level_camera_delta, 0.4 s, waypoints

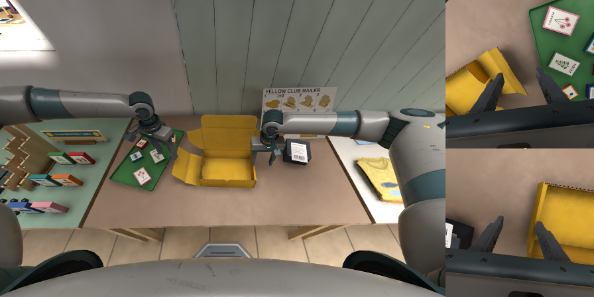R 186 634 397, 5 100 0, -100 5 3, 70. L -246 572 404, 4 100 -1, -92 4 40, 70. Base. Head 0 53. Camera 1547, 0 80 60, 100 0 0

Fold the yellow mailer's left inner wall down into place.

R500514500500500497502 L454499504498456499500 B500500500 E501500
